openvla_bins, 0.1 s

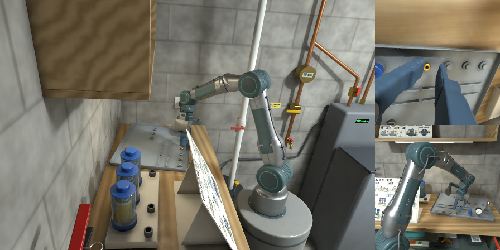R -24 102 1365, -13 97 18, -21 15 -97, 26. Base. Camera 720, 7 -90 -42

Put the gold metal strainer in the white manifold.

126 133 132 128 128 128 73 128 128 128
